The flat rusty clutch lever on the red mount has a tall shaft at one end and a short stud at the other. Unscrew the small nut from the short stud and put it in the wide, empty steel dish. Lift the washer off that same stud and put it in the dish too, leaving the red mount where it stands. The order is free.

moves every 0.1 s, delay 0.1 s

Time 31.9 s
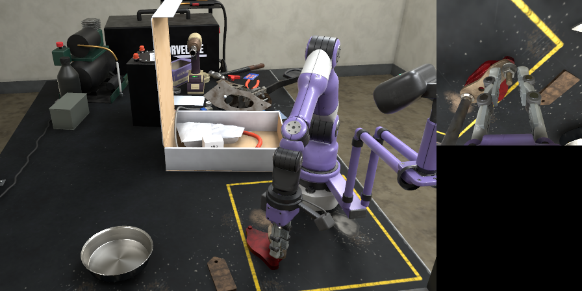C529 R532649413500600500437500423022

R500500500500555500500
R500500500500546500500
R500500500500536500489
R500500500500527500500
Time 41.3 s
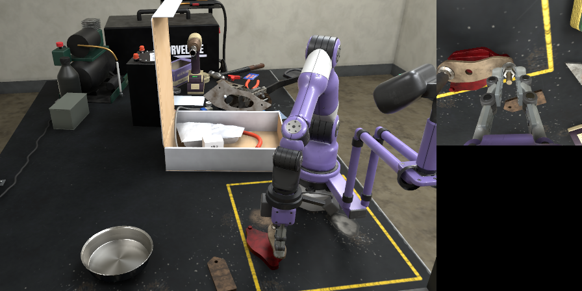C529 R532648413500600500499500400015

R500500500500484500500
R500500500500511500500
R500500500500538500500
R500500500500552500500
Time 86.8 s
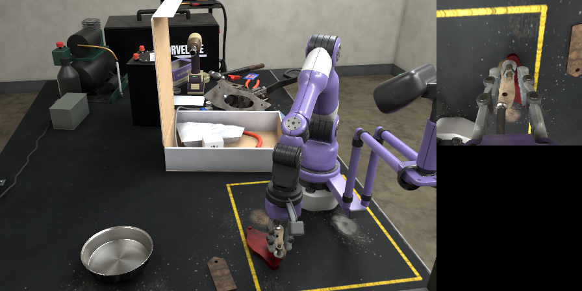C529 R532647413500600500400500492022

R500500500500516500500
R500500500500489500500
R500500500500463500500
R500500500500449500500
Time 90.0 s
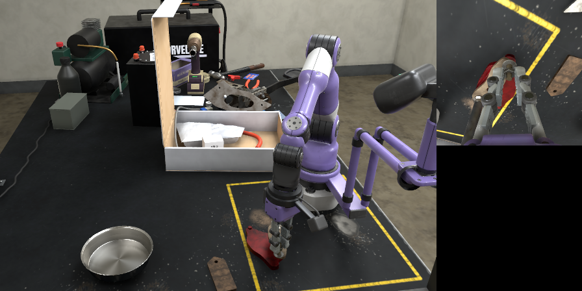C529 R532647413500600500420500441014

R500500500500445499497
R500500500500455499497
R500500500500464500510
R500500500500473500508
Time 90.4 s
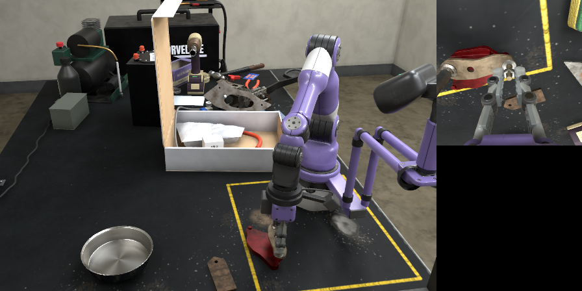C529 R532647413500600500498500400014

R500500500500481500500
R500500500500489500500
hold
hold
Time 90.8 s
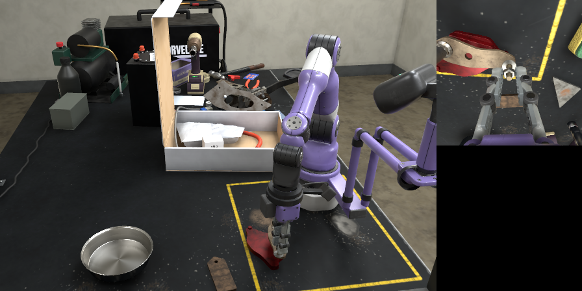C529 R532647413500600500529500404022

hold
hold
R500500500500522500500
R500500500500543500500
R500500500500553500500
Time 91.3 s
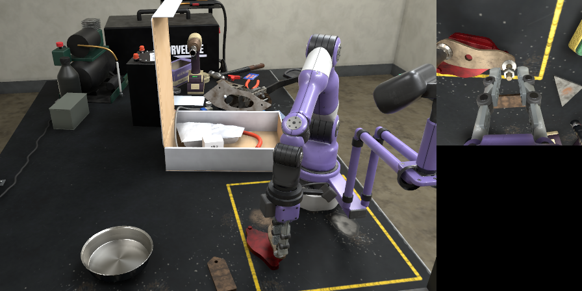C529 R532647413500600500516500401022

R500500500500557500500
R500500500500558500500
R500500500500558500500
R500500500500558500500
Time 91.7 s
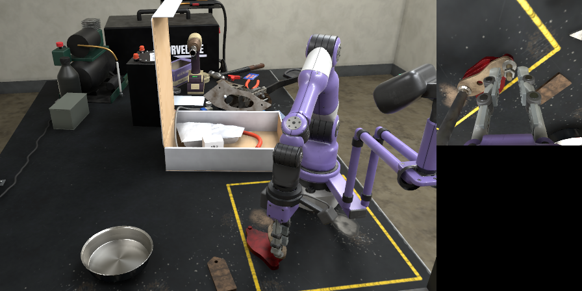C529 R532647413500600500437500422022

R500500500500555500500
R500500500500546500500
R500500500500536501489
R500500500500527501500
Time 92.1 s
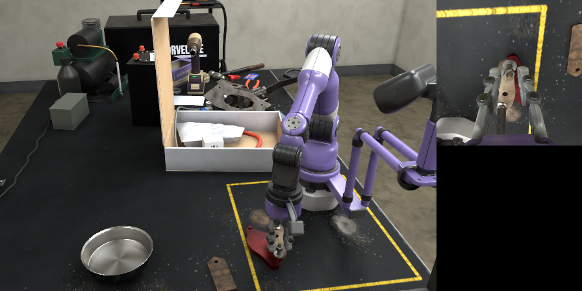C529 R532647413500600500400500492022

R500500500500516500500
R500500500500489500500
R500500500500462500500
R500500500500448500500
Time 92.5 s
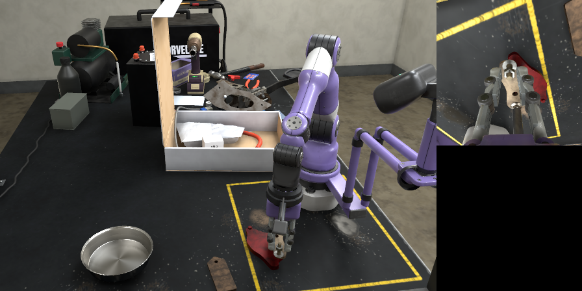C529 R532647413500600500400500509014

R500500500500443500500
R500500500500442500497
R500500500500442499497
R500500500500442499497
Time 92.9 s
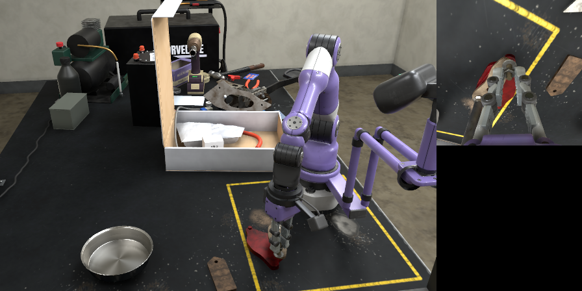C529 R532647413500600500427500432014

R500500500500445500497
R500500500500454500500
R500500500500464500508
R500500500500473500500
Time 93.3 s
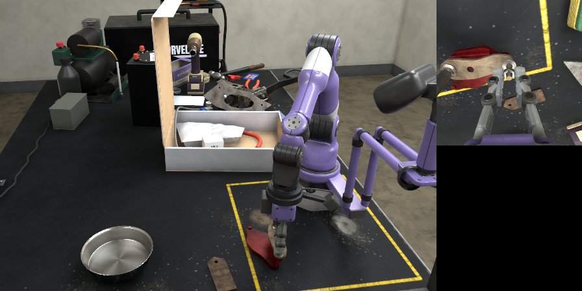C529 R532646413500600500498500400014

R500500500500484500500
R500500500500511500500
R500500500500538500500
R500500500500552500500
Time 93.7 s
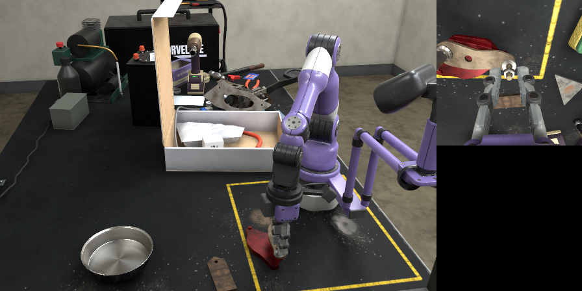C529 R532646413500600500515500401022

R500500500500557500500
R500500500500558500500
R500500500500558500500
R500500500500557500500
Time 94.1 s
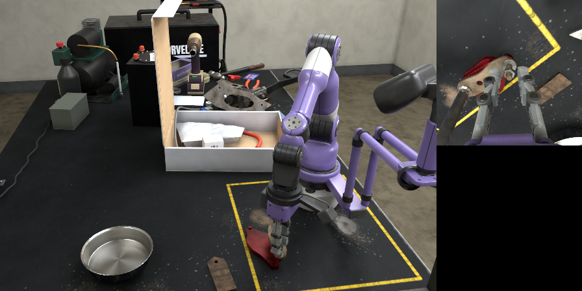C529 R532646413500600500446500416022

R500500500500555500500
R500500500500546500500
R500500500500536500489
R500500500500527500500
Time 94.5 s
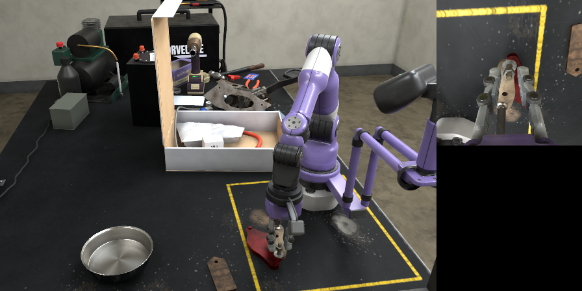C529 R532646413500600500400500492022

R500500500500516500500
R500500500500489500500
R500500500500463500500
R500500500500448500500
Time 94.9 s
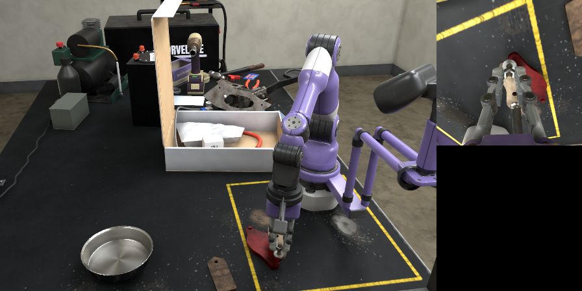C529 R532646413500600500400500509014

R500500500500443500500
R500500500500442500497
R500500500500442500497
R500500500500442500497
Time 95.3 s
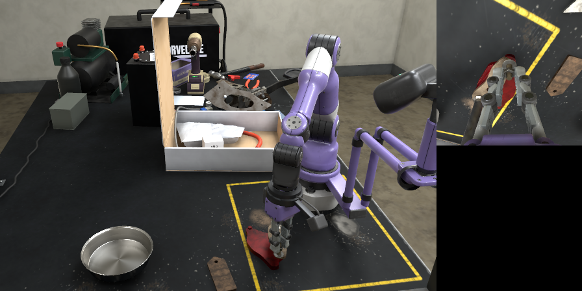C529 R532646413500600500427500432014

R500500500500445500497
R500500500500454500500
R500500500500464500508
R500500500500473500500
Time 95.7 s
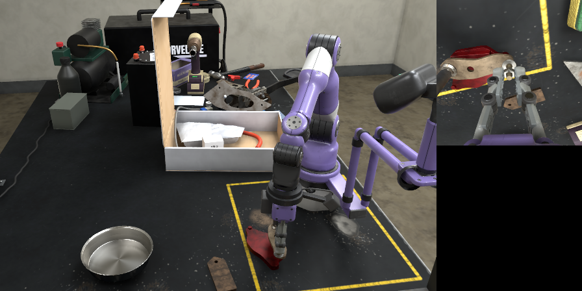C529 R532646413500600500499500400014

R500500500500484500500
R500500500500511500500
R500500500500538500500
R500500500500552500500
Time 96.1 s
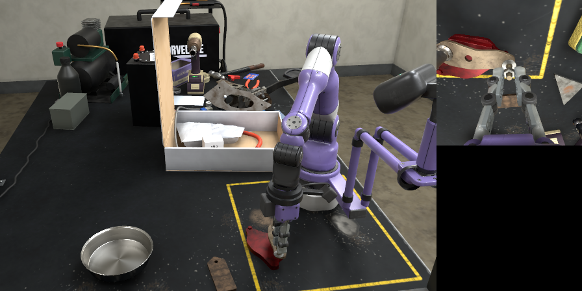C529 R532646413500600500515500401014

R500500500500557500500
R500500500500558500500
R500500500500558500500
R500500500500557500500
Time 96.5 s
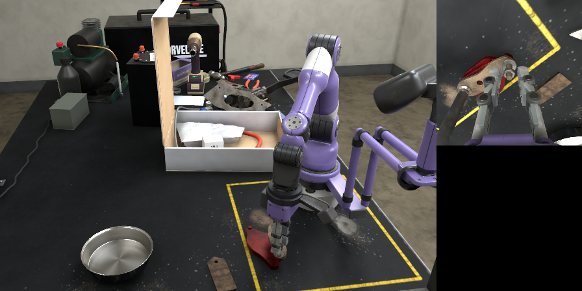C529 R532646413500600500437500423022

R500500500500555500500
R500500500500546500500
R500500500500536500489
R500500500500527500500
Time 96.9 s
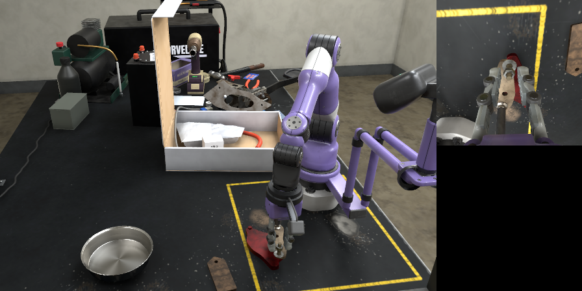C529 R532646413500600500400500492022

R500500500500516500500
R500500500500489500500
R500499500500463500500
R500499500500448500500
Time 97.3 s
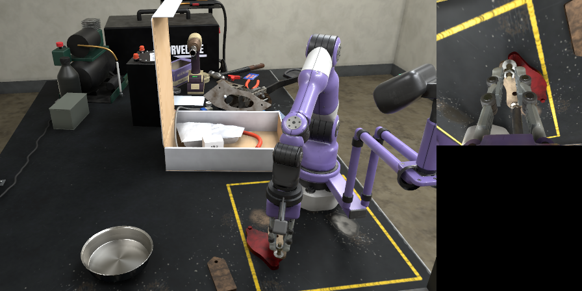C529 R532646413500600500400500508014

R500499500500443500496
R500500500500442500500
R500500500500441500500
R500500500500442500500
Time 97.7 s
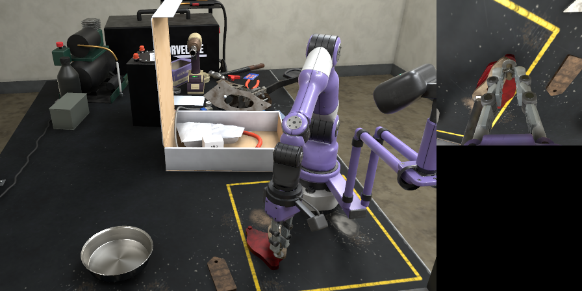C529 R532646413500600500427500432014

R500500500500445500500
R500500500500454500500
R500500500500465500510
R500500500500473500508
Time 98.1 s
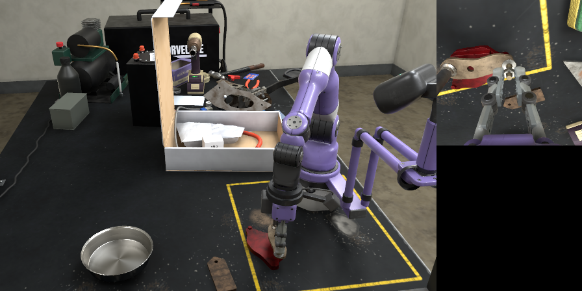C529 R532646413500600500499500400014

R500500500500480500500
R500500500500490500500
R500500500500497500500
hold
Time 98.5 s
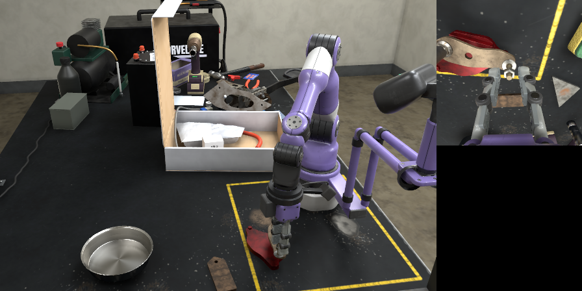C529 R532646413500600500529500404024

hold
hold
hold
R500500500500522500500
R500500500500543500500
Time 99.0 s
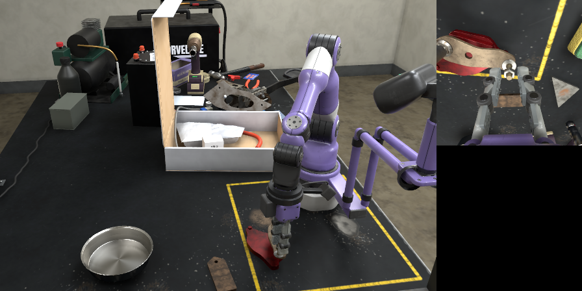C529 R532646413500600500529500404022

R500500500500553500500
R500500500500557500500
R500500500500558500500
R500500500500558500500
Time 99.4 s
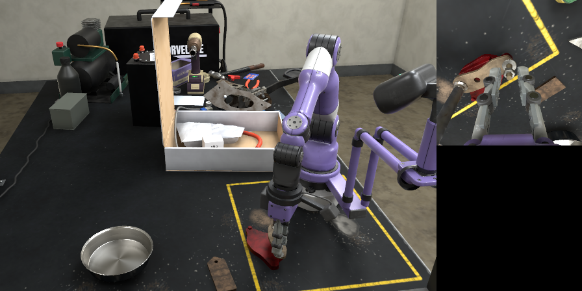C529 R532646413500600500455500410022

R500500500500558500500
R500500500500555500500
R500500500500546500500
R500500500500536500489
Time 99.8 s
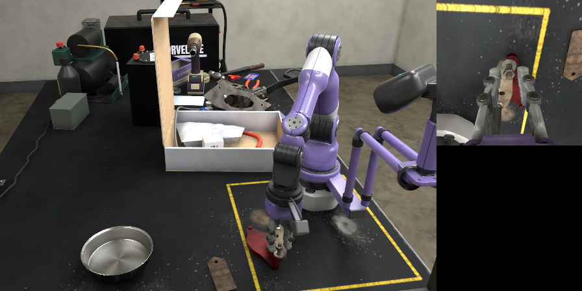C529 R532646413500600500401500485022

R500500500500527500500
R500500500500516500500
R500499500500489500500
R500499500500462500500
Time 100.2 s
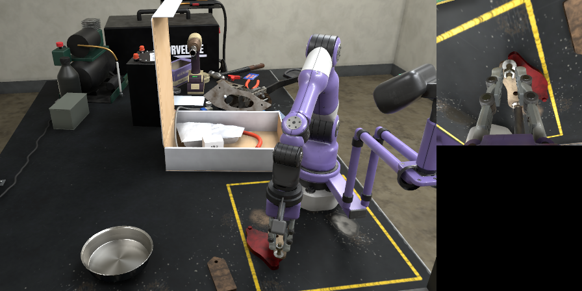C529 R532646413500600500401500515014

R500500500500448500500
R500500500500444500500
R500499500500442500497
R500499500500441500497
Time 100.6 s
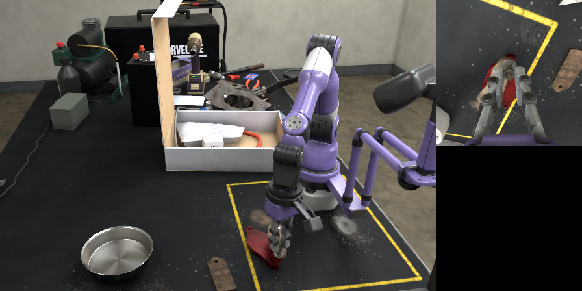C529 R532646413500600500419500441014

R500500500500442499497
R500500500500445499500
R500499500500454500500
R500500500500464500510
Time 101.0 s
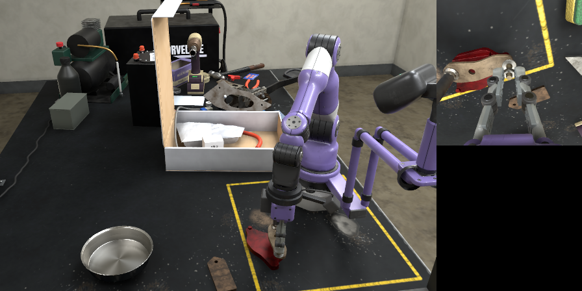C529 R532646413500600500491500400014

R500500500500473500508
R500499500500484500500
R500499500500511500500
R500500500500538500500
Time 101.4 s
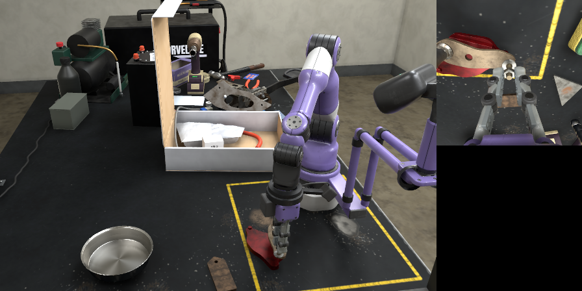C529 R532646413500600500522500402014

R500500500500552500500
R500500500500557500500
R500500500500558500500
R500500500500558500500
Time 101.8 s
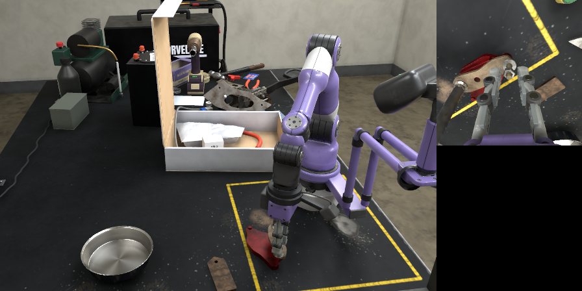C529 R532646413500600500446500416022

R500500500500558500500
R500500500500555500500
R500500500500546500500
R500500500500536500489
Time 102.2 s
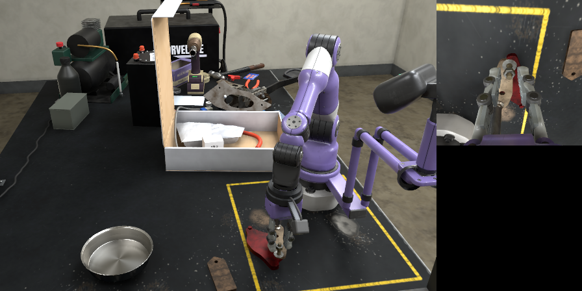C529 R532646413500600500401500485022

R500500500500527500500
R500500500500516500500
R500500500500489500500
R500500500500462500500
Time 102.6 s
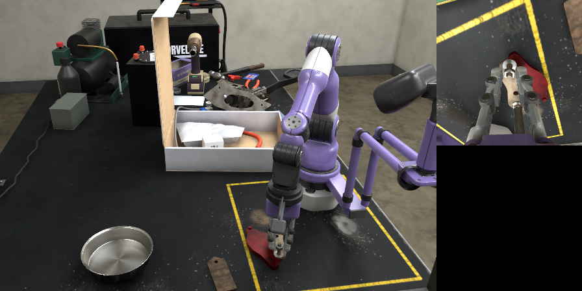C529 R532646413500600500401500515014

R500500500500448500500
R500500500500443500500
R500500500500442500497
R500500500500441500497
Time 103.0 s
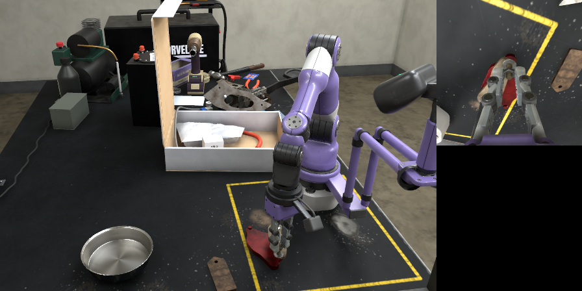C529 R532646413500600500420500441014

R500500500500442500497
R500500500500445500497
R500500500500454500497
R500500500500464500508
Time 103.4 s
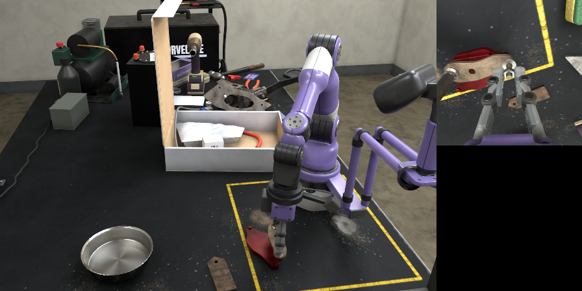C529 R532646413500600500491500400014

R500500500500473500500
R500500500500484499500
R500500500500511500500
R500500500500538500500
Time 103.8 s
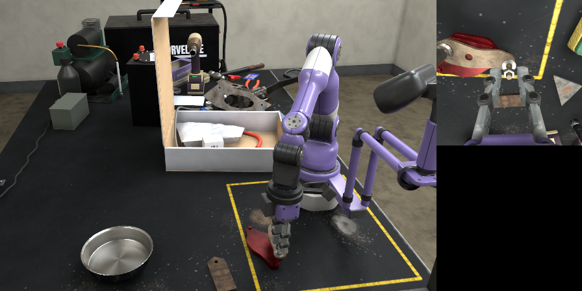C529 R532646413500600500522500402022

R500500500500552500500
R499500500500557500500
R500500500500558500500
R500500500500558500500
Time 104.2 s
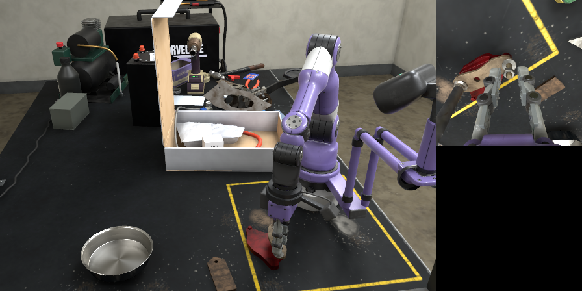C529 R532646413500600500446500416022

R500500500500557500500
R500500500500555500500
R500500500500547500500
R500500500500536500489
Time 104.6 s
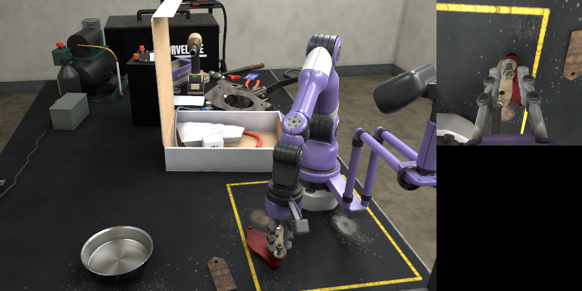C529 R532646413500600500401500484022

R500500500500527500500
R500500500500516500500
R500500500500489500500
R500500500500462500500
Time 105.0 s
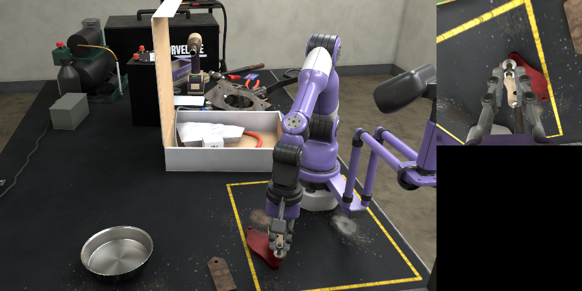C529 R532646413500600500402500518014

R500500500500448500500
R500500500500443500497
R500500500500442500497
R500500500500442500497
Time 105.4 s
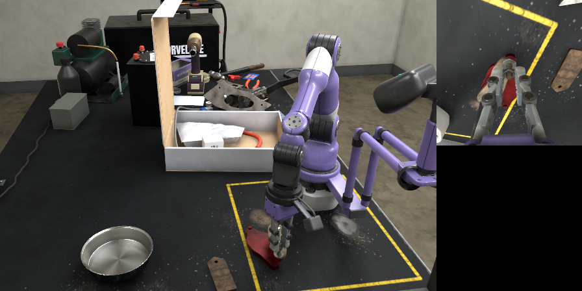C529 R532646413500600500414500450014

R500500500500442500497
R500500500500445500497
R500500500500454500497
R500500500500464500508
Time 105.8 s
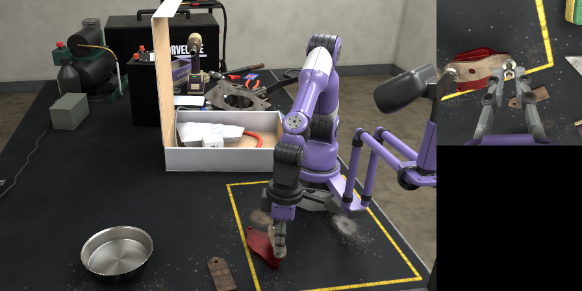C529 R532646413500600500491500400014

R500500500500474500500
R500500500500481500500
R500500500500489500500
hold
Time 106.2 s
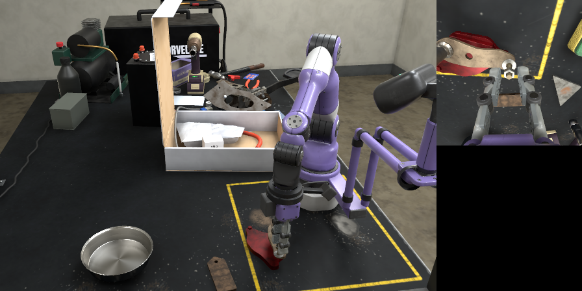C529 R532646413500600500528500404022

hold
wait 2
R500500500500521500500
R500500500500543500500
R500500500500553500500
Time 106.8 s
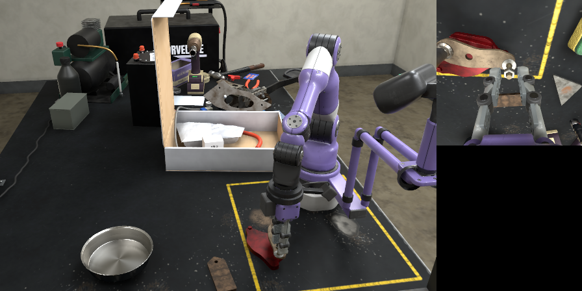C529 R532646413500600500516500401022

R500500500500557500500
R500500500500559500500
R500500500500558500500
R500500500500557500500
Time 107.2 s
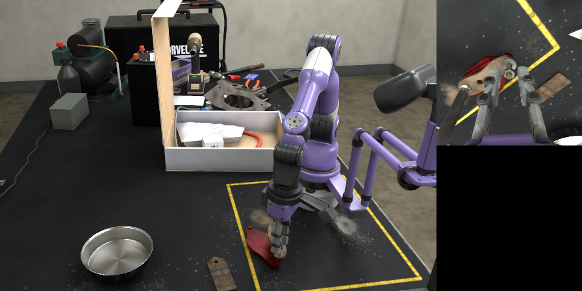C529 R532646413500600500437500423022

R500500500500555500500
R500500500500546500500
R500500500500536500489
R500500500500527500500
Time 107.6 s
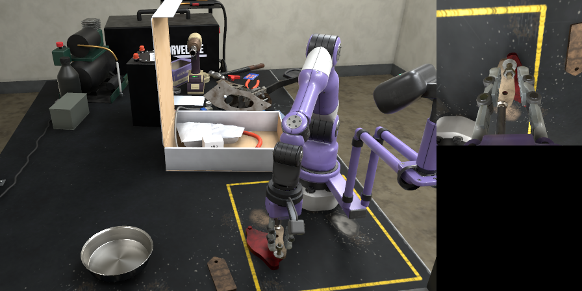C529 R532646413500600500400500492022

R500500500500516500500
R500500500500489500500
R500500500500463500500
R500500500500449500500
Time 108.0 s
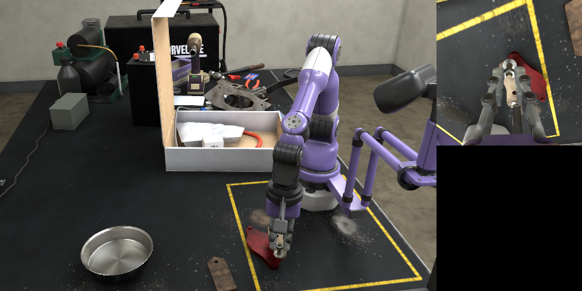C529 R532646413500600500400500508014

R500500500500443500497
R500500500500441500497
R500500500500441500497
R500500500500442500497
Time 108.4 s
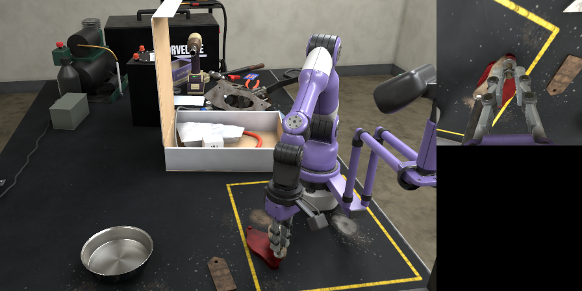C529 R532646413500600500419500441014

R500500500500445500497
R500500500500454499497
R500500500500465499508
R500500500500474500500
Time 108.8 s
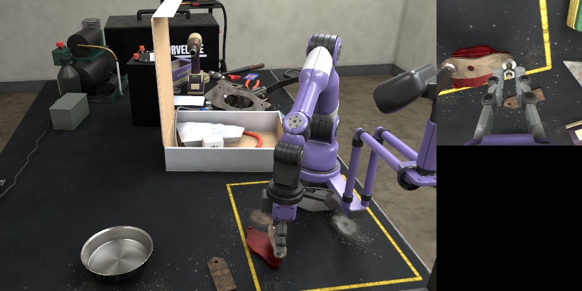C529 R532646413500600500499500400014

R500500500500484500500
R500500500500510500500
R500500500500537500500
R500500500500552500500
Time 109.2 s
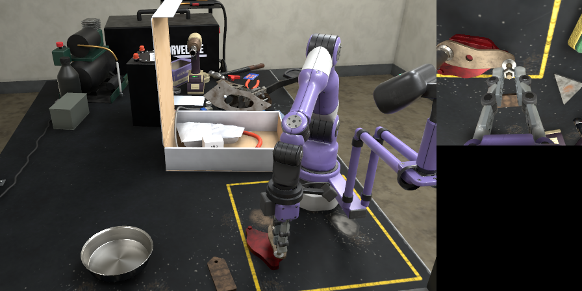C529 R532646413500600500515500401019

R500500500500557500500
R499500500500558500500
R500500500500558500500
R500500500500558500500
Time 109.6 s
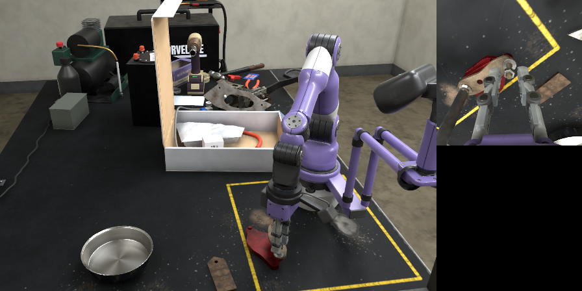C529 R532646413500600500437500422022

R500500500500555500500
R500500500500546500500
R500500500500536500489
R500500500500527500500
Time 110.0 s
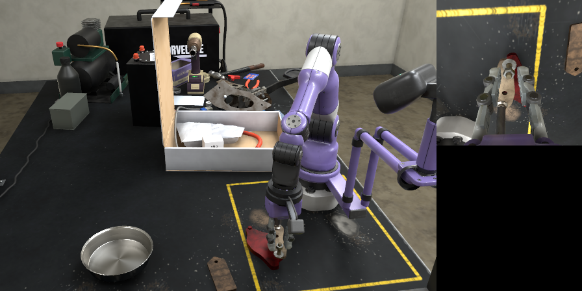C529 R532646413500600500400500492022

R500500500500516500500
R500500500500489500500
R500500500500462500500
R500500500500448500500
